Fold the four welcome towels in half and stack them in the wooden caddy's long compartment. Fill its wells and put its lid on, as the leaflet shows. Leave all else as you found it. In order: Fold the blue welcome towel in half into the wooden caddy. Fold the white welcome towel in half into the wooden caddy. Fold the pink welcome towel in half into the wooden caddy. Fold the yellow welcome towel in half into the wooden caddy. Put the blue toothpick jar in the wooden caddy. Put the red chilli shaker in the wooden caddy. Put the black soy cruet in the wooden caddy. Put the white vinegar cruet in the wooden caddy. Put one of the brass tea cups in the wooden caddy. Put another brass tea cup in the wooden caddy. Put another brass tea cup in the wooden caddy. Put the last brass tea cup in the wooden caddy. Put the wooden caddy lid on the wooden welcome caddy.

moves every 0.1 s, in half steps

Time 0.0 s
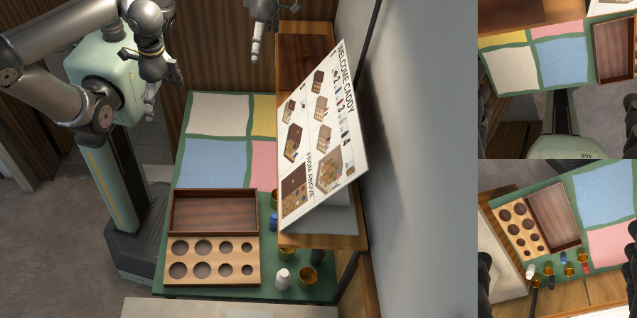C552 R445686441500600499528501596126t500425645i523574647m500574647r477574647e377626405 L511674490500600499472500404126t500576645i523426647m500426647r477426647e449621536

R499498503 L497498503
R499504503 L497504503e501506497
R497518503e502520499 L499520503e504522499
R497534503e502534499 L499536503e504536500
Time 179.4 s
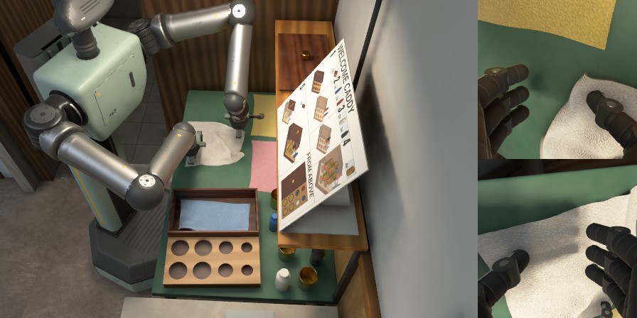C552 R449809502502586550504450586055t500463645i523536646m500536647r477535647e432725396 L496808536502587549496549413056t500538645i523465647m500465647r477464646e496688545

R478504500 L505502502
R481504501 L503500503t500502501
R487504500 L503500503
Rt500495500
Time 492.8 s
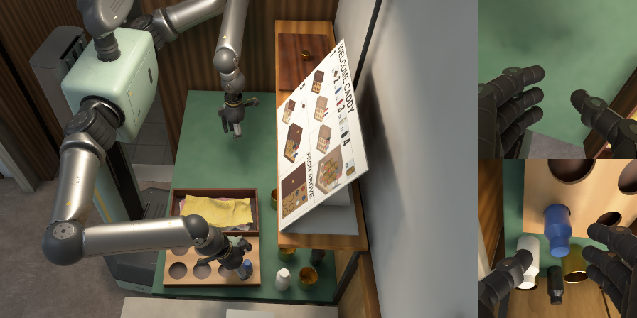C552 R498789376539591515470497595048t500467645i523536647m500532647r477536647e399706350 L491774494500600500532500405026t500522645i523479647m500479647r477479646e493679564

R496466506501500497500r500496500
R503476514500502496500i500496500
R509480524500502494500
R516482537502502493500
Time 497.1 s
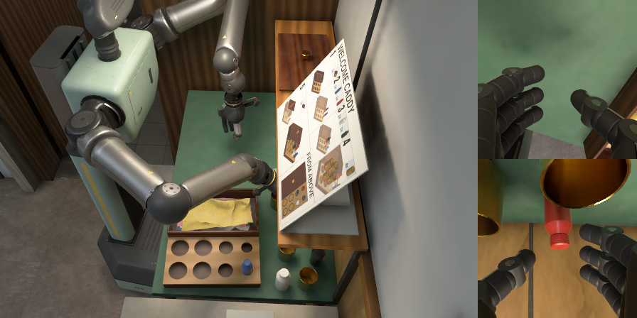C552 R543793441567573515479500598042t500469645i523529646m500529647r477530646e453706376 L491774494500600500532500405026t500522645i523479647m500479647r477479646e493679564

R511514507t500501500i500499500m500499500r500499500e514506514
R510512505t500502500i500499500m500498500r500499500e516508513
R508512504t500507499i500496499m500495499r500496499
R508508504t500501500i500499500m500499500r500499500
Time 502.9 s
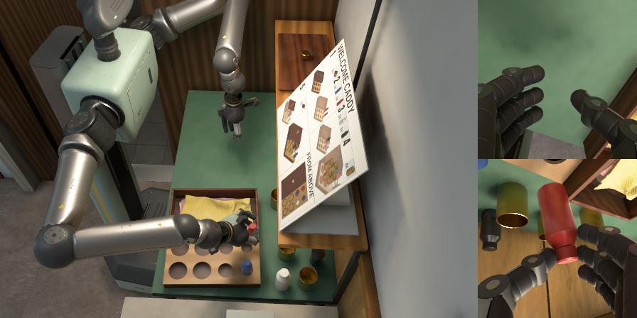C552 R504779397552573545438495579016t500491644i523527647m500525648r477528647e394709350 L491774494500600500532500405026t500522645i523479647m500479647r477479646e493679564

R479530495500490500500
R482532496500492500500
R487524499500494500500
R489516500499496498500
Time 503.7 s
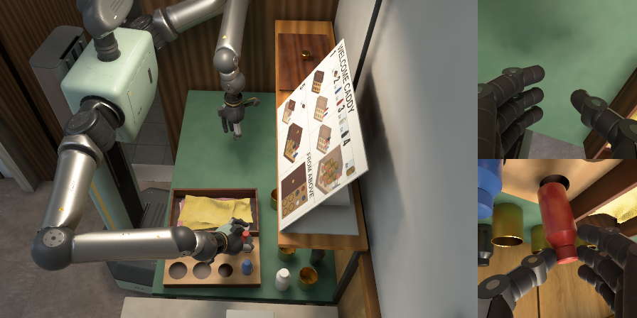C552 R500786395549573549433495574016t500491644i523527647m500525648r477528647e392711349 L491774494500600500532500405026t500522645i523479647m500479647r477479646e493679564

hold
hold
R500496504
hold
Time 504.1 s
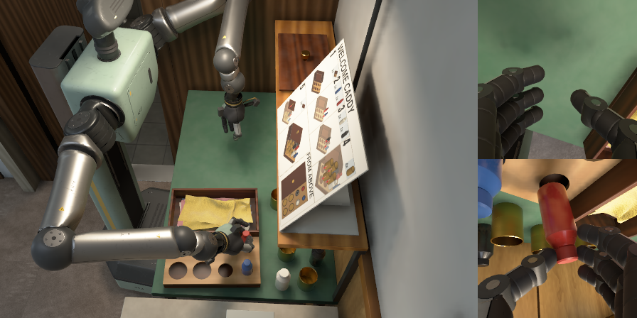C552 R500786396549573549433495574016t500491644i523527647m500525648r477528647e392711349 L491774494500600500532500405026t500522645i523479647m500479647r477479646e493679564

hold
hold
R498498501501498502500
R498500501503494503500
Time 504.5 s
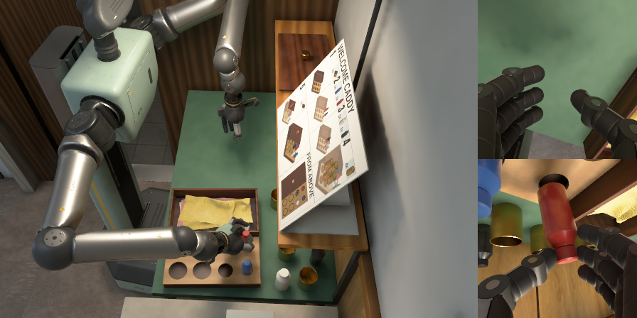C552 R500786395547573550432494573016t500491644i523527647m500525648r477528647e393711349 L491774494500600500532500405026t500522645i523479647m500479647r477479646e493679564

R501500502503492503500
R501502502504492505500
R501502502506492504500
R500502500506492504500
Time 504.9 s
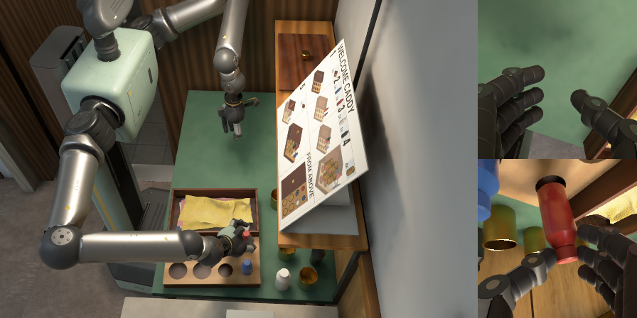C552 R500787396542572555428489569016t500491644i523527647m500525648r477528647e396710350 L491774494500600500532500405026t500522645i523479647m500479647r477479646e493679564

R500502500503494503500
R499500503503494503500
R499498503
hold
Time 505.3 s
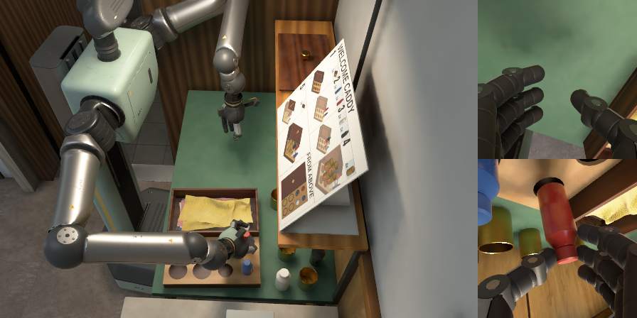C552 R501788395539572558426486566016t500491644i523527647m500525648r477528647e399709350 L491774494500600500532500405026t500522645i523479647m500479647r477479646e493679564

hold
R499498503
R501500502
hold
R501502502
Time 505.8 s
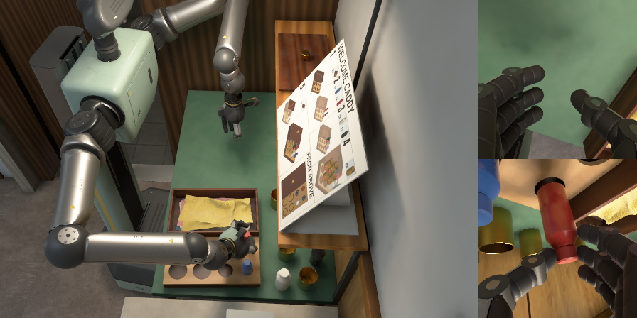C552 R501788395539572558426486566016t500491644i523527647m500525648r477528647e400709350 L491774494500600500532500405026t500522645i523479647m500479647r477479646e493679564

R499502503
R498504501
R498506501
R499508503
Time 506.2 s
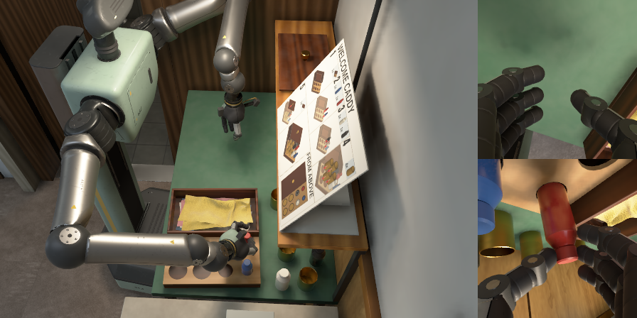C552 R501790395539572558426486566016t500491644i523527647m500525648r477528647e400710350 L491774494500600500532500405026t500522645i523479647m500479647r477479646e493679564

R499508503
R499506503
R497506503
R497508503
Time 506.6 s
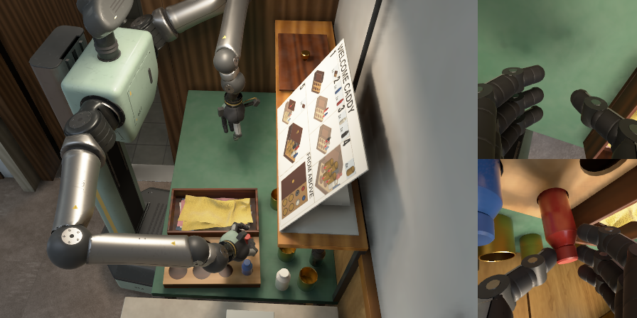C552 R501792395539572558426486566016t500491644i523527647m500525648r477528647e401710350 L491774494500600500532500405026t500522645i523479647m500479647r477479646e493679564

R498508501
R498506501
R499506503
R499506503
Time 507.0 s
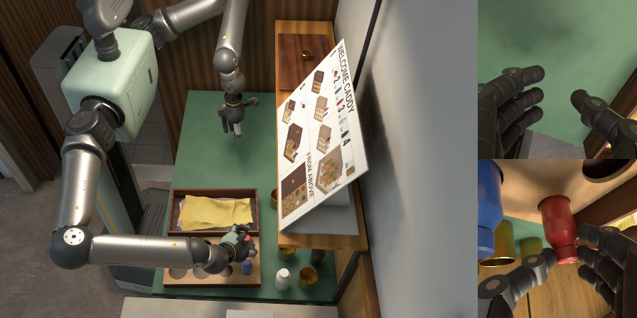C552 R501794395539572558426486566016t500491644i523527647m500525648r477528647e401711350 L491774494500600500532500405026t500522645i523479647m500479647r477479646e493679564

R498506501
R498508501
R499506503
R497496503
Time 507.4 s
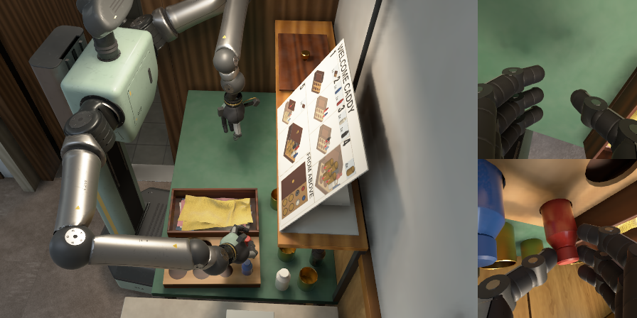C552 R501795395539571558426486566016t500492644i523527647m500526648r477528647e402711350 L491774494500600500532500405026t500522645i523479647m500479647r477479646e493679564

hold
hold
hold
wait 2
Rt500494499i500506500m500507500r500506500
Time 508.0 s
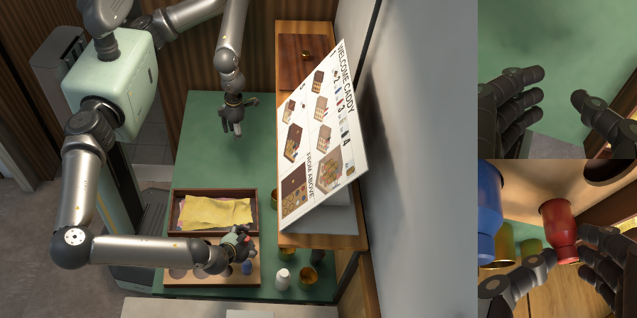C552 R501795395539572558426486566016t500492644i523527647m500526648r477528647e402711350 L491774494500600500532500405026t500522645i523479647m500479647r477479646e493679564

Rt500495499
Ri500506500m500508501r500506500
Rt500495498i500505499m500508500r500505499
Rt500492500i500504500m500504500r500504500
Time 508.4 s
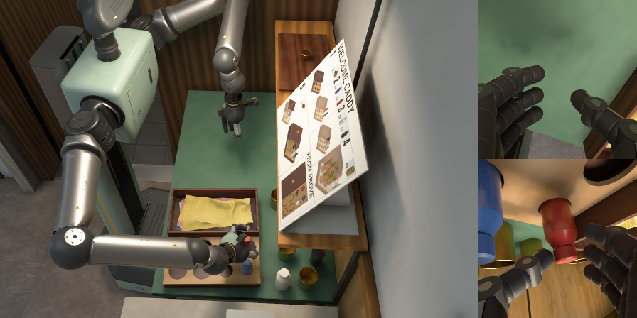C552 R501795395539572558426486566030t500486642i523534647m500535649r477534647e402711350 L491774494500600500532500405026t500522645i523479647m500479647r477479646e493679564

Rt500490502m500502499
Rt500488502r500501500
Rt500488502m500501499
Rt500489501m500501499
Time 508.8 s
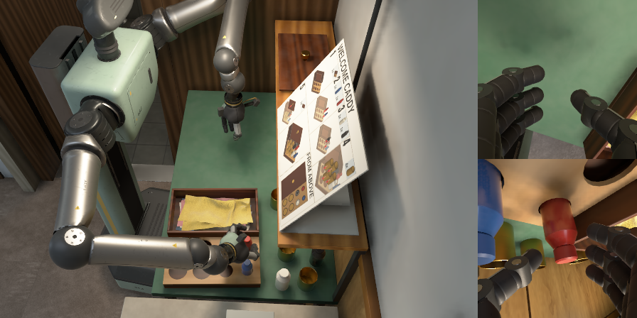C552 R501795395539572558426486566043t500474644i523536647m500536648r477536647e402711350 L491774494500600500532500405026t500522645i523479647m500479647r477479646e493679564

Rt500491501
Rm500500499
hold
Rt500495500i500498500m500498500r500498500
R496488501t500495500i500499500m500500499r500499500
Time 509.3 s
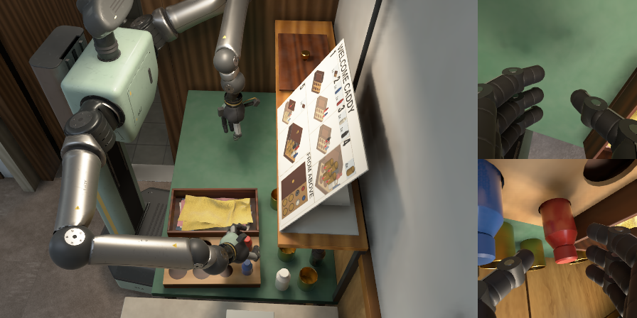C552 R501795395539572558426486566050t500467645i523536647m500536647r477536647e402711350 L491774494500600500532500405026t500522645i523479647m500479647r477479646e493679564

R496476500m500501500r500500501
R496464500t500497500i500501500m500501500r500501500
R496456500
R498460501497506499500
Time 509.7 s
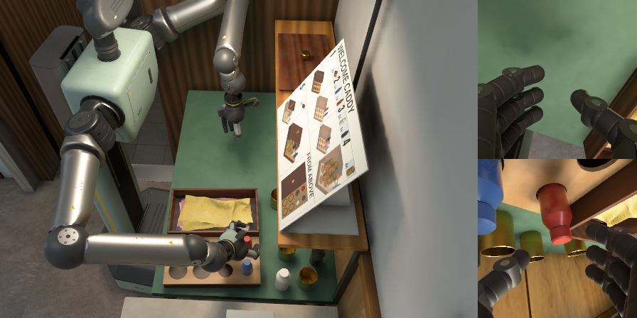C552 R500788395539572558426487566055t500463645i523536647m500536647r477536647e399710350 L491774494500600500532500405026t500522645i523479647m500479647r477479646e493679564

R503470501497514497500
R511476502496520495500
R520482501496524495500
R528486500496524495500
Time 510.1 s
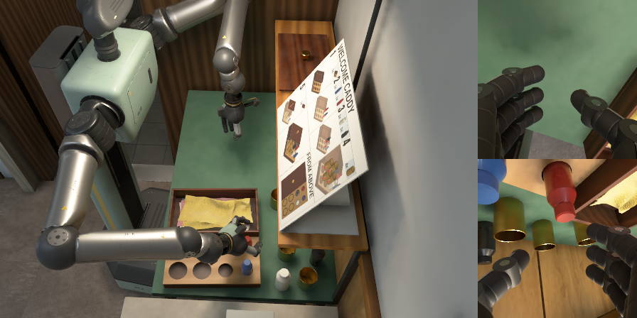C552 R503783394548572550436491576055t500463645i523536647m500536647r477536647e395710350 L491774494500600500532500405026t500522645i523479647m500479647r477479646e493679564

R536486499494526496500
R542488499494526496500
R547488499496526495500
R548492497496524495500
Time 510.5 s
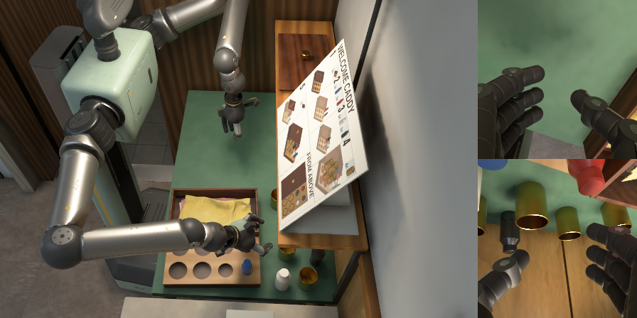C552 R513781393559572537451495587055t500463645i523536647m500536647r477536647e398710350 L491774494500600500532500405026t500522645i523479647m500479647r477479646e493679564

R548492497493524494500
R546496498494526496500e538486505
R546496498497526497500
R546498498499526496500
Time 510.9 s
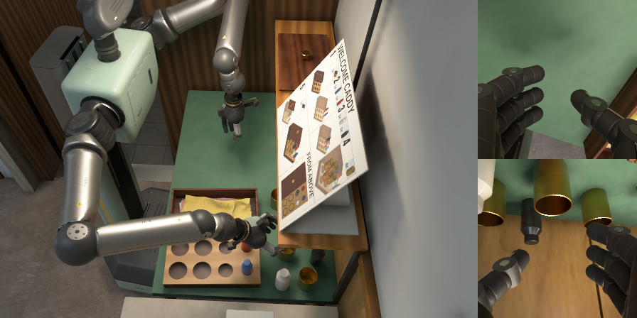C552 R524780392567571523468500595055t500463645i523536647m500536647r477536647e407707351 L491774494500600500532500405026t500522645i523479647m500479647r477479646e493679564

R545506500499526498500
R548510501499526498500
R549512501499526498500
R551516500499526498500
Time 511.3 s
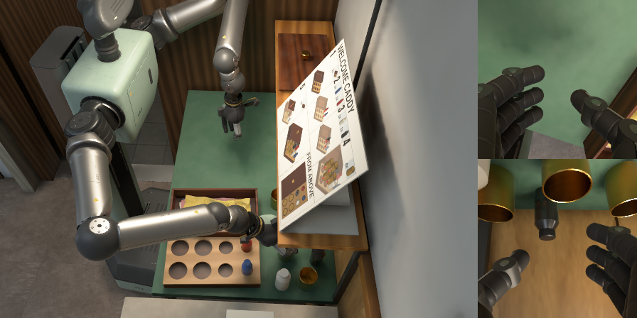C552 R535783391571570509488500599055t500463645i523536647m500536647r477536647e418707354 L491774494500600500532500405026t500522645i523479647m500479647r477479646e493679564

R553518499499524498500
R549518501499522498500
R541516502499520498500e557504526
R530512501499516498500e543502522
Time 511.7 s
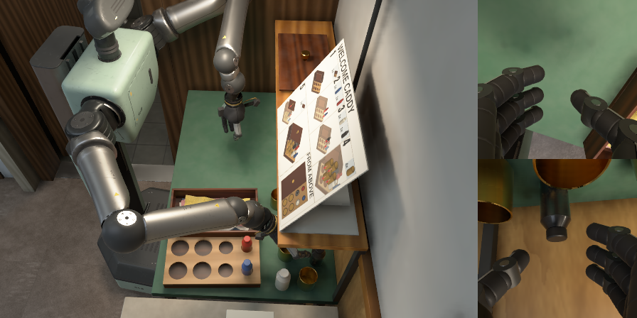C552 R546787391572569496504501600055t500463645i523536647m500536647r477536647e431708359 L491774494500600500532500405026t500522645i523479647m500479647r477479646e493679564

R522510500499510498500e532502518
R509504501500504500500
hold
R498496501
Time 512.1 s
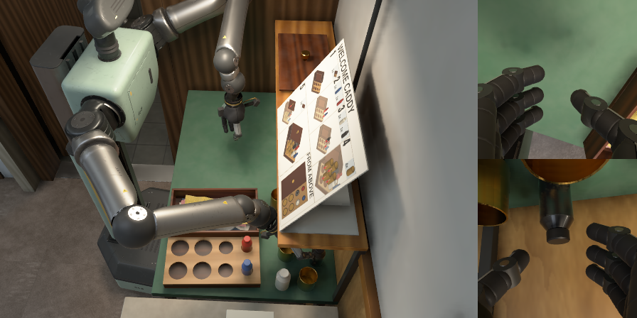C552 R549789391572569493509500600055t500463645i523536647m500536647r477536647e435708361 L491774494500600500532500405026t500522645i523479647m500479647r477479646e493679564

hold
hold
hold
R501500502t500503500i500496500m500496500r500496500
R503502501i500498500m500499500r500499500
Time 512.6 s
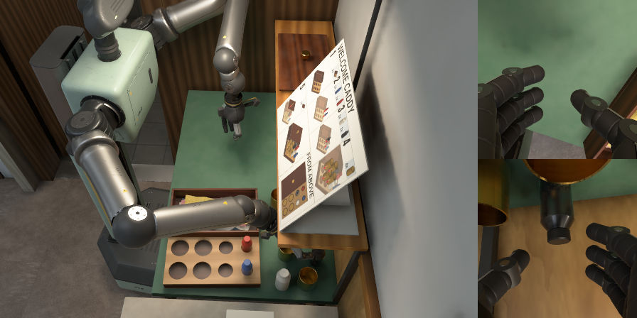C552 R549789390572569493509500600053t500464645i523535647m500535647r477535647e435708361 L491774494500600500532500405026t500522645i523479647m500479647r477479646e493679564

R507506502t500507499i500496499m500497499r500497499
R509508501t500502500i500498500m500498500r500498500
R510510503t500504500i500497500m500497500r500498500
R511512502500502500500t500499500i500499500m500499500
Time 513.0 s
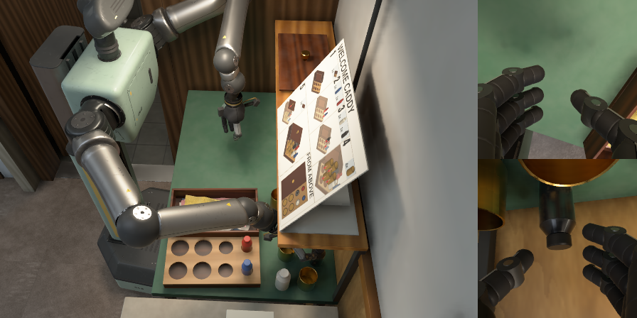C552 R552792390572569493509500600047t500468645i523532647m500532647r477533646e437709362 L491774494500600500532500405026t500522645i523479647m500479647r477479646e493679564

R513512501m500499500
R513512500
R511512502
R509510501
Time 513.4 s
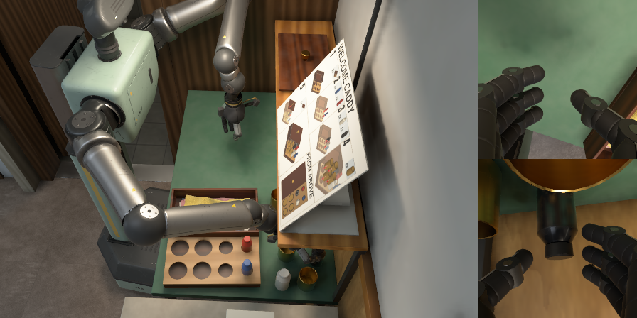C552 R555795390572569493510500600047t500467645i523532646m500532646r477532646e440711364 L491774494500600500532500405026t500522645i523479647m500479647r477479646e493679564

R507506502
R503504501
R501500502
hold
hold
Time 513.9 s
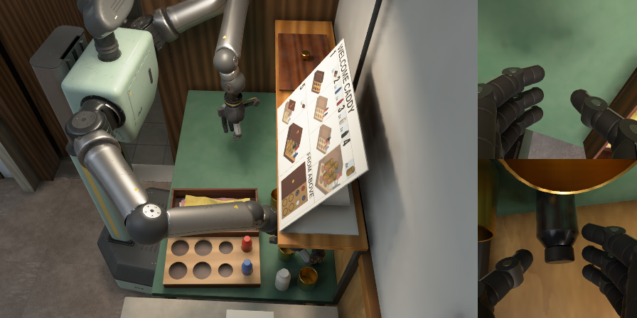C552 R556796390572569493510500600047t500467645i523532646m500532646r477532646e441712365 L491774494500600500532500405026t500522645i523479647m500479647r477479646e493679564

hold
Rt500507500m500497501
Rm500496500
Rt500507500m500495500
Rt500507500m500495500
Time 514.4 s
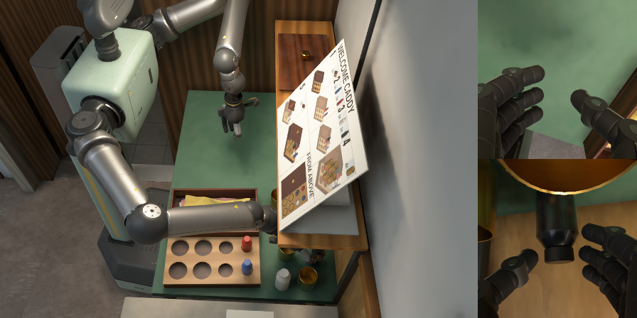C552 R556796390572569493510500600038t500473645i523532646m500528647r477532646e441712365 L491774494500600500532500405026t500522645i523479647m500479647r477479646e493679564

Rt500507500m500495500
Rm500495500
Rm500495500
Rm500495500
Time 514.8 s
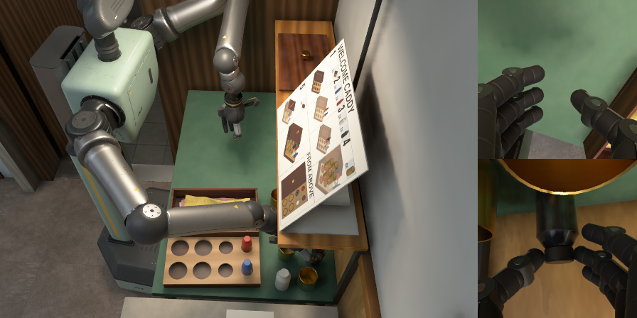C552 R556796390572569493510500600027t500478645i523532646m500523647r477532646e441712365 L491774494500600500532500405026t500522645i523479647m500479647r477479646e493679564

Rm500495499
Rm500494499
hold
Rt500502500
hold
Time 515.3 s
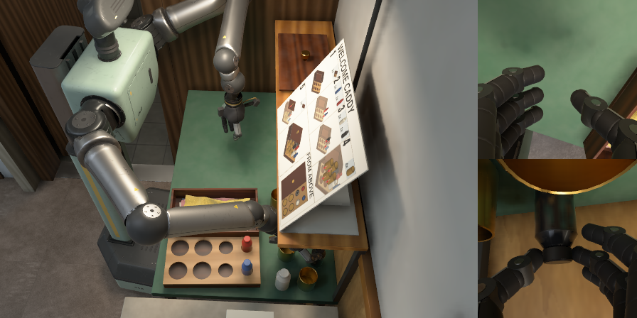C552 R556796390572569493510500600025t500478645i523532646m500521647r477532646e441712365 L491774494500600500532500405026t500522645i523479647m500479647r477479646e493679564

Rt500503500
Rt500504500
Rt500505500
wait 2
R496494501
R494486502
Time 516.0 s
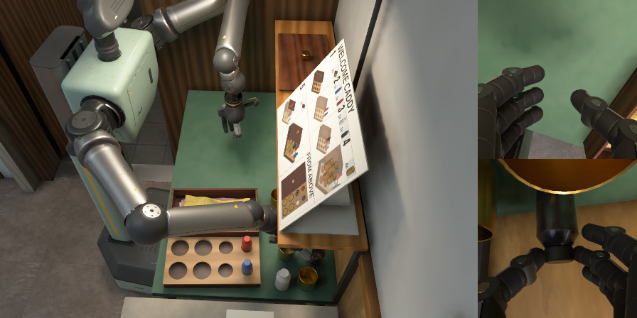C552 R555796390572569493510500600024t500480646i523532646m500522647r477532646e441712365 L491774494500600500532500405026t500522645i523479647m500479647r477479646e493679564

R491476504
R488468502
R482464503501500497500
R477462502500500496500
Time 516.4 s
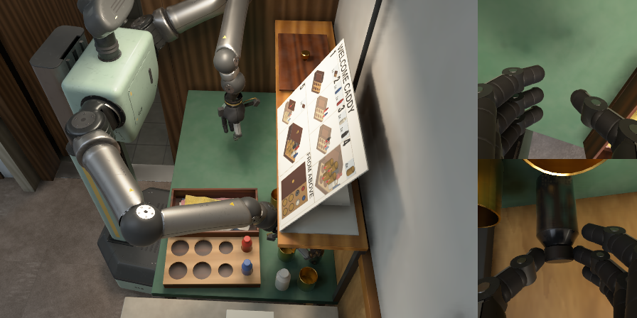C552 R553790390573569493510500600024t500480646i523532646m500522647r477532646e438710363 L491774494500600500532500405026t500522645i523479647m500479647r477479646e493679564

R475462501500500496500
R473462502499500496500e476486488
R471464502499500496500e474482488
R472464504499498496500
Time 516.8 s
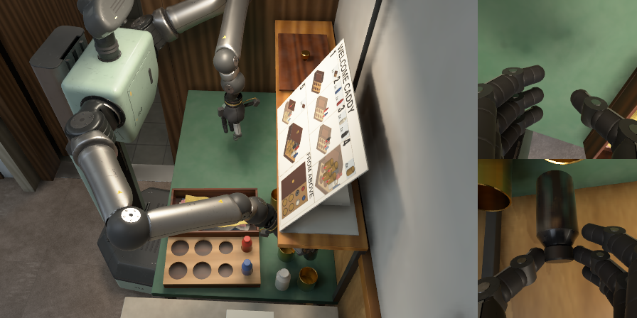C552 R548783390575566493510500600024t500480646i523532646m500522647r477532646e431707359 L491774494500600500532500405026t500522645i523479647m500479647r477479646e493679564

R471466502
R469470503501498497500
R465476504499494498500
R463480503498490501500
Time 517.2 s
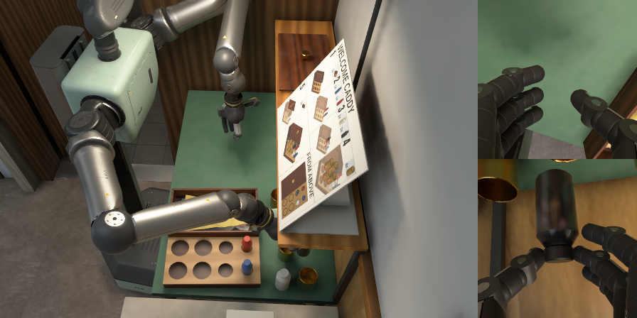C552 R541777390576565495507500600024t500480646i523532646m500522647r477532646e424705356 L491774494500600500532500405026t500522645i523479647m500479647r477479646e493679564

R461484504501488502500
R459486505501486504500
R457486505499486503500
R455486506499488503500
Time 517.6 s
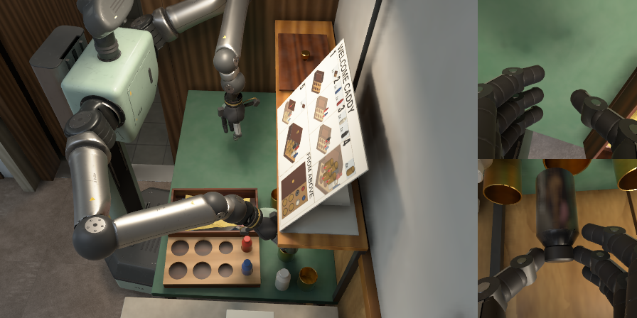C552 R533774390575566502497500600024t500480646i523532646m500522647r477532646e414706353 L491774494500600500532500405026t500522645i523479647m500479647r477479646e493679564

R455488506501486502500
R459486505501484502500
R458484503501482502500
R459482505498482501500
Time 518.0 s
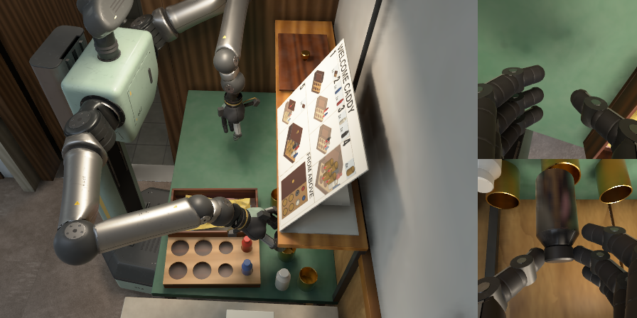C552 R524772391573568511486500599024t500480646i523532646m500522647r477532646e404707351 L491774494500600500532500405026t500522645i523479647m500479647r477479646e493679564

R457482505498480501500
R460482507500480500500
R459486505500480500500
R460490507499480503500
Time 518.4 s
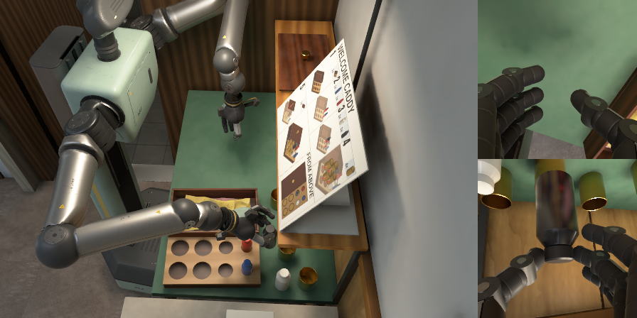C552 R515769392570568521471500596024t500480646i523532646m500522647r477532646e394709350 L491774494500600500532500405026t500522645i523479647m500479647r477479646e493679564

R460492507501480502500
R458496507500482500500
R456498508499484498500
R457498510500484500500
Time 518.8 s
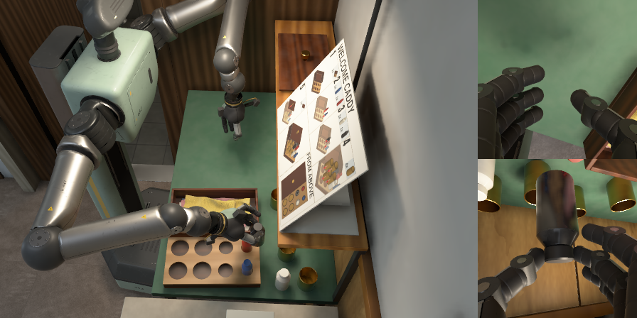C552 R506768393567568530459500591024t500480646i523532646m500522647r477532646e386712350 L491774494500600500532500405026t500522645i523479647m500479647r477479646e493679564

R457498510500482500500
R457498510500482500500
R459500509500484500500
R460500508500484500500
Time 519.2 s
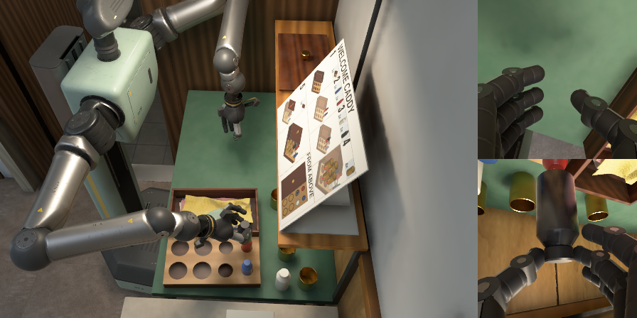C552 R497768395562568539447500585024t500480646i523532646m500522647r477532646e378714350 L491774494500600500532500405026t500522645i523479647m500479647r477479646e493679564

R460500507500484500500
R458502507500484500500e477516507
R458510507500486500500
R459516505500488500500
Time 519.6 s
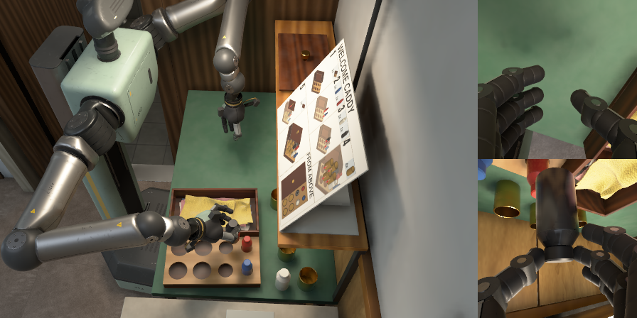C552 R488770396557568546438500578024t500480646i523532646m500522647r477532646e371717352 L491774494500600500532500405026t500522645i523479647m500479647r477479646e493679564

R465526503498490501500
R475528503500490500500
R486530503500494500500
R494532502
